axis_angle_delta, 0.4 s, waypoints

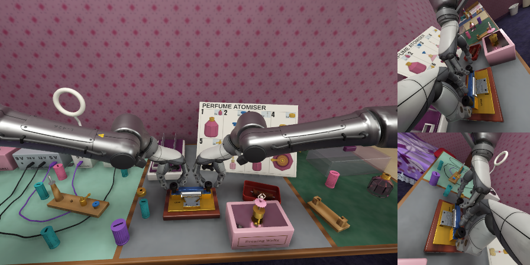R 599 -59 892, 0 0 -100, 39 92 0, 32, tips 15 26 134, 26 75 135, 6 74 135, -11 44 70. L 599 56 892, -1 1 -100, -45 89 1, 32, tips 15 -27 134, 26 -74 136, 7 -75 136, -11 -44 70. Base. Camera 147 -5 1300, 89 -4 -44, -5 -100 0

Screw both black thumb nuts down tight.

right position: 0.1 0.2 0.0; rotation: 0.00 0.00 1.00 40.5; gripper: 3.2; thumb: 0.0 -0.1 0.0; index: 0.0 0.0 0.0; middle: 0.0 0.0 0.0; ring: 0.0 -0.1 0.1
left position: 0.0 0.1 0.0; rotation: 0.00 -0.01 1.00 40.6; thumb: 0.0 0.0 0.0; index: 0.0 0.0 0.0; middle: 0.0 0.0 0.0; ring: 0.0 0.0 0.0
base: 0.0 0.0 0.0
